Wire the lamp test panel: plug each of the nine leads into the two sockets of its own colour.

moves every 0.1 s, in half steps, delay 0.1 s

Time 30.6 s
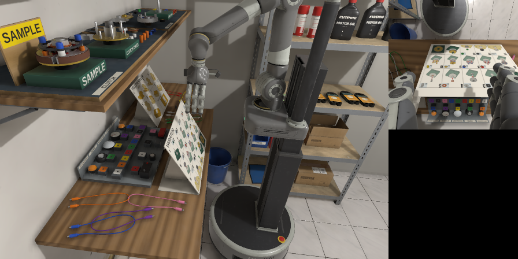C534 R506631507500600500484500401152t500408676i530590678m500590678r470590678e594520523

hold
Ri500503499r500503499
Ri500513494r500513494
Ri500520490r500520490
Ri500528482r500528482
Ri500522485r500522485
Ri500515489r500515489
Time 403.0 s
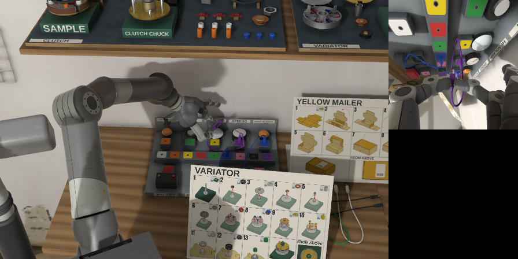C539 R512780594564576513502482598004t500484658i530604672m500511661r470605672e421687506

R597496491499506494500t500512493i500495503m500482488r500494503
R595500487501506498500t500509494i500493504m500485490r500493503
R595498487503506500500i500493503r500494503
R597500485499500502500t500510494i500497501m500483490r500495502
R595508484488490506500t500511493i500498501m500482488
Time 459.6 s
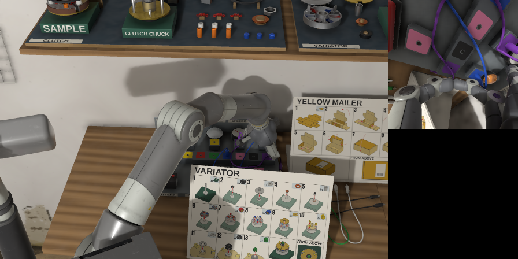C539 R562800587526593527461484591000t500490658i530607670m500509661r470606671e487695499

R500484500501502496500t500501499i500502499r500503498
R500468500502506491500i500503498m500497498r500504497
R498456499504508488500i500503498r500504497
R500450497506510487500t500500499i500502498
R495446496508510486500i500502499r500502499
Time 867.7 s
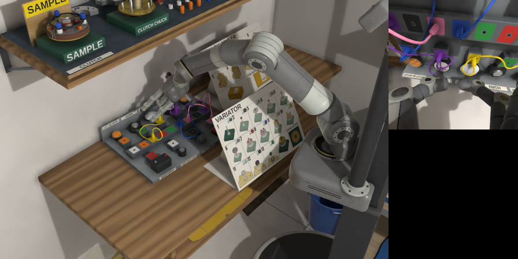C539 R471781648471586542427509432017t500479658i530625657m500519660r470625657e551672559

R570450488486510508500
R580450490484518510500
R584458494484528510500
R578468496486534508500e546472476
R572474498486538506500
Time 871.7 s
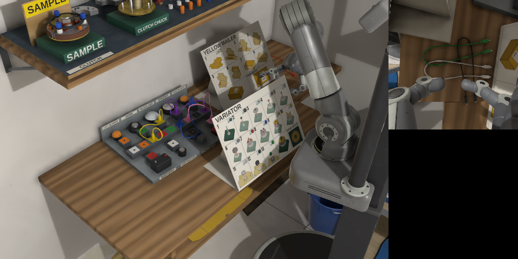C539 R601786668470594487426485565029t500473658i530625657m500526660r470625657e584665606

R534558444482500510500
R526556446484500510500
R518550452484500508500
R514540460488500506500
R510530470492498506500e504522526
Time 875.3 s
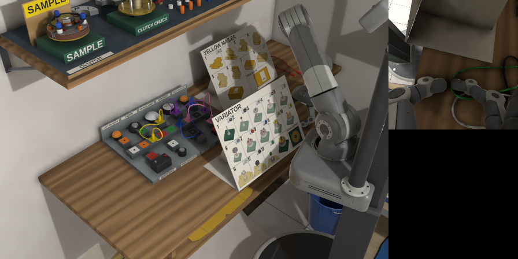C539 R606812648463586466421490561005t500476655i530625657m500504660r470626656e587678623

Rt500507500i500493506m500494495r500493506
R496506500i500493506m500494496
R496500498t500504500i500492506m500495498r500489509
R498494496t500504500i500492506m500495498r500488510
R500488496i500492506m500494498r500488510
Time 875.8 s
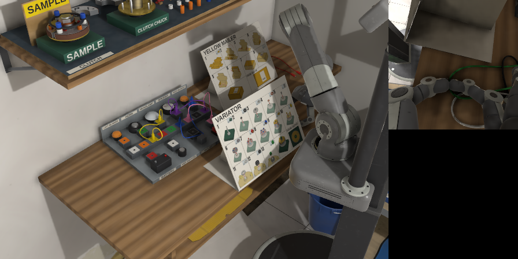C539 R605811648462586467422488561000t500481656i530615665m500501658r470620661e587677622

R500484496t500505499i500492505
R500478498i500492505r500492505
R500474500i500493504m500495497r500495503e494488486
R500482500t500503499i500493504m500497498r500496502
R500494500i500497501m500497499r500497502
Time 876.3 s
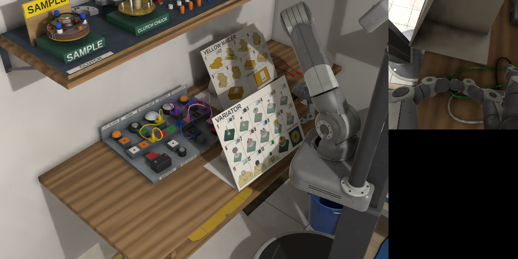C539 R606806648462586466421489561000t500482657i530604672m500502659r470608670e587674619

Ri500500499r500498501
Ri500503498
Ri500504498r500501499
Ri500504498
hold
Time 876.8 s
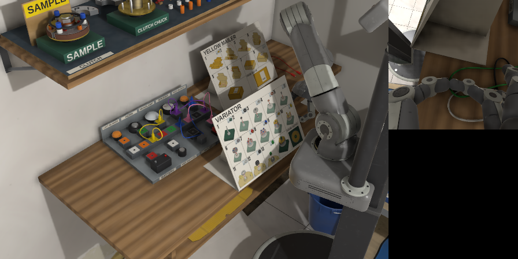C539 R606805648462586466421490561000t500482658i530606670m500502660r470607670e587675619

R500500498
Ri500501499
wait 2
R496488512506498500500i500499501m500496498r500499501
R492476526510498500500i500496502m500496497r500496502
R486466532510500498500t500504498i500494503r500495503
R480460534508500498500i500494503
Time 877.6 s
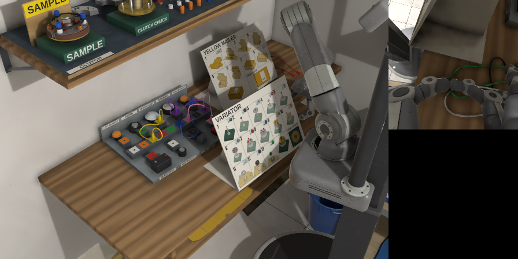C539 R605803651463587469421487559000t500482658i530606671m500502660r470606671e587672617

R478456534508500500500i500496503r500495502
R478456534508500502500i500497502
R480460532506500502500r500497501
R482466528506500500500i500498501e494490484
R490480516t500503499
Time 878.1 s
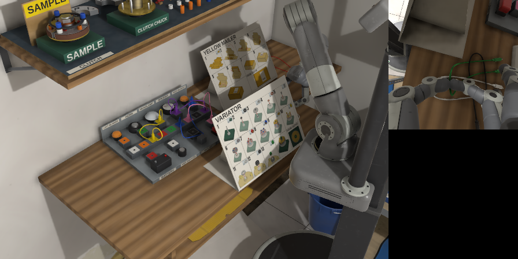C539 R598790661463590476421483558000t500482658i530599674m500502660r470599674e587666609

Rr500499501
hold
hold
hold
hold
R500494500
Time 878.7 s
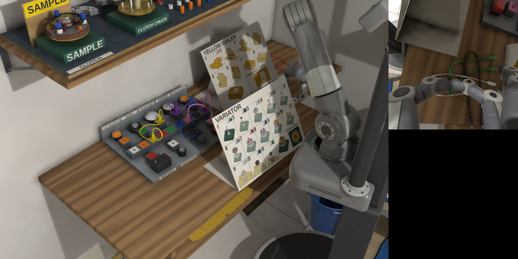C539 R598789662463590477421482558000t500482658i530598675m500502660r470598675e587666609

R500486500e500486498
R500474500e498474502
R500466500e498464502
R500458500e500458498
R500450500e504454494
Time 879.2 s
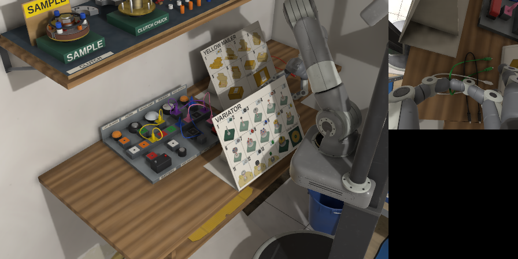C539 R598782662463590477421482558000t500482658i530598675m500502660r470598675e587658608

R500450500e504456494
R500460500e500462500
R500464500e498462502
R500462500e500460502
R500460500e500460500
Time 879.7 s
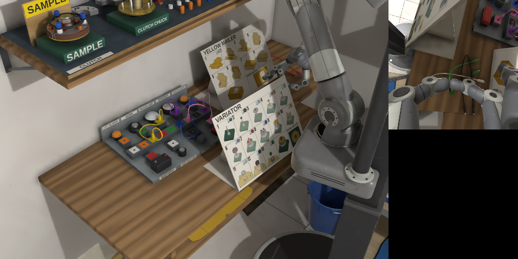C539 R598771662463590477421482558000t500482658i530598675m500502660r470598675e587649608

R500462500e500462500
R500460500e500462498
R500462500e500462500
R500464500e500462502
R500462500e500460500
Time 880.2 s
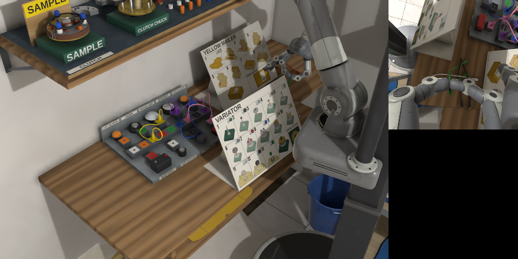C539 R598759662463590477421482558000t500482658i530598675m500502660r470598675e587636608

R500460500e500460500
R500460498e498460500
R500462498e498460500
R500462500e500460500
R502460500e500460500
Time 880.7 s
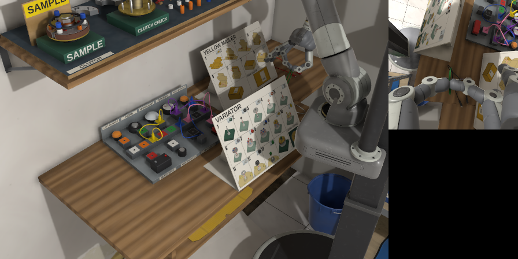C539 R597748662463590477421482558000t500482658i530598675m500502660r470598675e587625608

R502458500e500460500
R500458500e500460500
R498464500e498462502
R500474500e496466508
R500484500e498478506
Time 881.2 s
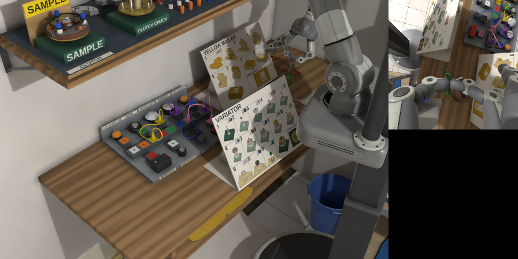C539 R598738662463590477421482558000t500482658i530598675m500502660r470598675e587616608

hold
hold
hold
hold
hold
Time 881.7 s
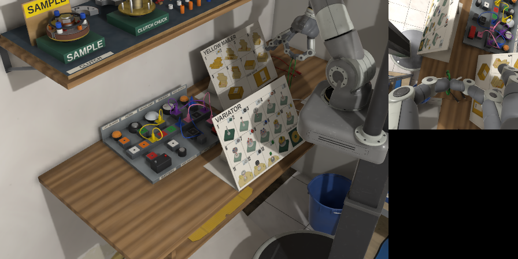C539 R598736662463590477421482558000t500482658i530598675m500502660r470598675e587613609

hold
R498498516506500500500
R496498534510500502500
R494498548514500502500
R494498558518498502500
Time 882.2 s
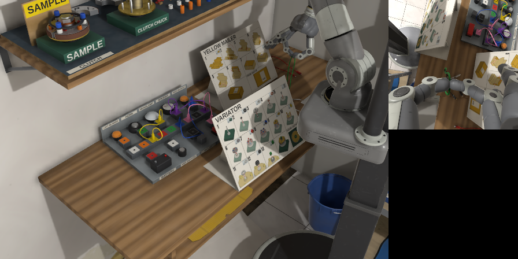C539 R597736666462591480421480558000t500482658i530598675m500502660r470598675e587613609

R496498560518498502500t500504498i500499500m500495497
R502500560518500502500i500498501m500494496r500499500
R508500558518504502500t500505497i500498501m500492495r500498501e498510514
R512500558518506502500t500506497i500498501m500491495r500498501
R514500558518506502500m500490494
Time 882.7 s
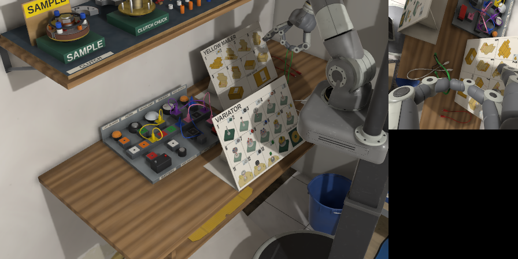C539 R597736683461592495421469553000t500482658i530597675m500502660r470597675e587616613

R518500558518506500500t500507496m500489493
R518500552516506500500r500499500
R514500542512506502500
R508500522508504502500i500499500
Rt500506497m500491494
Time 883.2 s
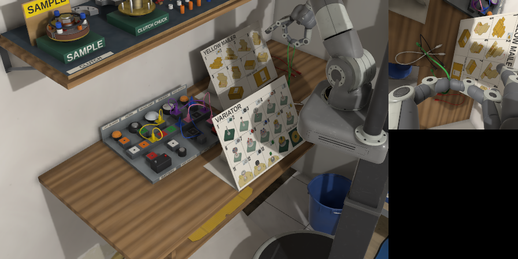C539 R601736698459591509425461553000t500482658i530595676m500502660r470595676e590619618

R500498500t500504498i500499501m500494496r500499500
Ri500501500m500496497r500501500
Rt500503498i500502499
Rr500503499
Ri500502499
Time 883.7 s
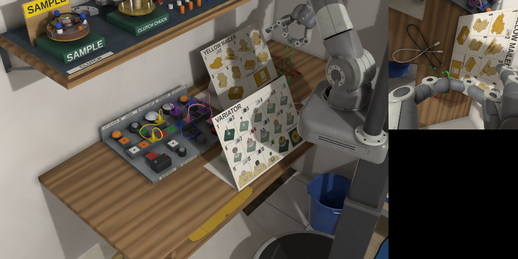C539 R601736699459591511425460552000t500482658i530595676m500502660r470596676e590619618

hold
hold
hold
hold
hold
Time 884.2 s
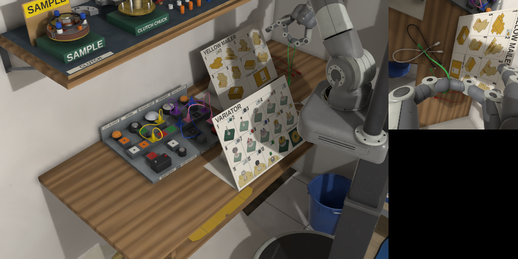C539 R601736699459591511425460552000t500482658i530597675m500502660r470597675e590619618

hold
hold
hold
hold
hold
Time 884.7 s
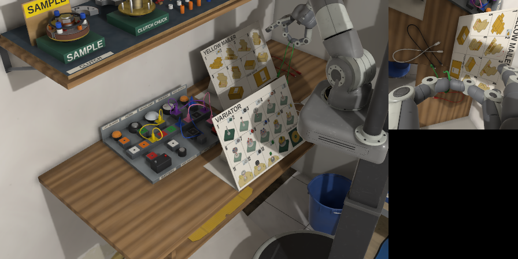C539 R601736699459591511425460552000t500482658i530597675m500502660r470597675e590619618

hold
hold
hold
hold
hold
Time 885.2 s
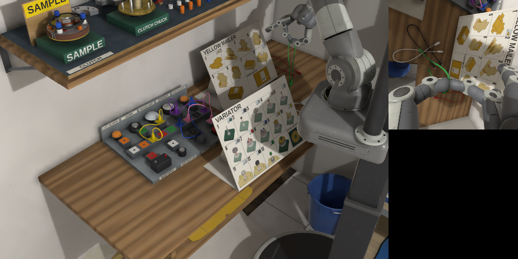C539 R601736699459591511425460552000t500482658i530597675m500502660r470597675e590619618

hold
hold
hold
hold
hold
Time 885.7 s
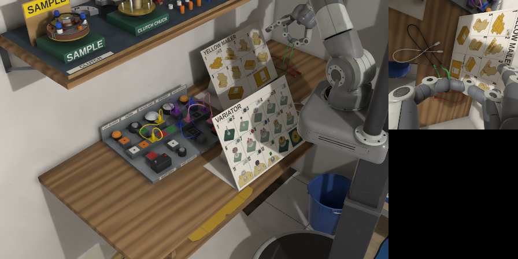C539 R601736699459591511425460552000t500482658i530597675m500502660r470597675e590619618

hold
hold
hold
hold
hold
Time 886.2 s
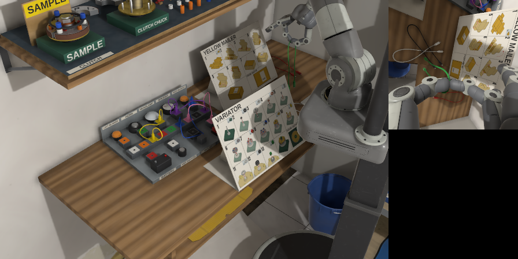C539 R601736699459591511425460552000t500482658i530597675m500502660r470597675e590619618

hold
hold
hold
hold
hold
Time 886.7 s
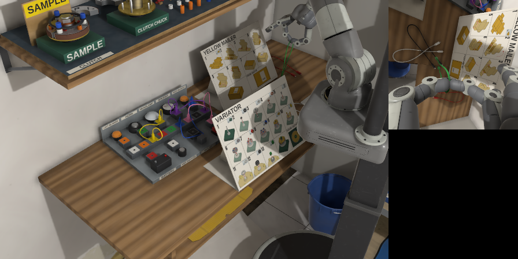C539 R601736699459591511425460552000t500482658i530597675m500502660r470597675e590619618

hold
hold
hold
hold
hold
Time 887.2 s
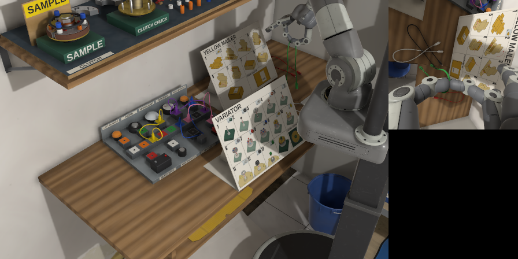C539 R601736699459591511425460552000t500482658i530597675m500502660r470597675e590619618

hold
hold
hold
hold
hold
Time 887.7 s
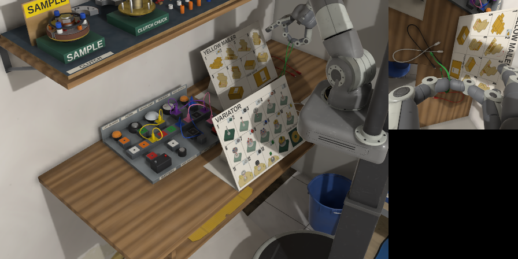C539 R601736699459591511425460552000t500482658i530597675m500502660r470597675e590619618

hold
hold
hold
hold
hold
